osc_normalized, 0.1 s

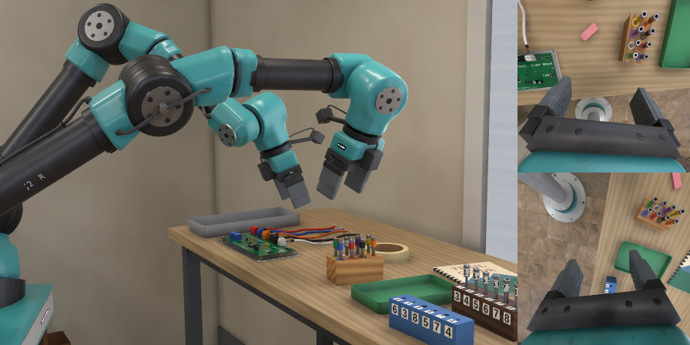R 743 -117 233, -28 30 -91, 75 66 -1, 75. L 694 115 175, 36 4 -93, 11 -99 0, 94. Camera 456 -1365 450, 11 98 -15, 99 -11 -2

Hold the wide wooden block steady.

[0.048, 0.083, -0.040, 0.038, 0.029, -0.100, -0.60, 0.016, -0.071, -0.051, 0.005, -0.047, 0.014, -1.00]
